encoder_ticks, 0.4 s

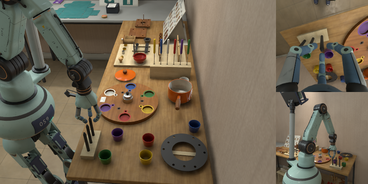R joints -2 16 131 0 27 -61, 348 14 138, 0 0 -100, 45 89 0, 30, tips 0 -23 147, 20 12 147, -20 12 147. Torso joints 298. Base. Camera 868 -600 882, -33 71 -62, 92 40 -3
2023,2225,3538,2045,2358,1357,30,0,-23,147,20,12,147,-20,12,147,298,0,0,2048

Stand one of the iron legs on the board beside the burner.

2021,2253,3545,2036,2320,1373,30,0,-23,147,20,12,147,-20,12,147,298,0,0,2048
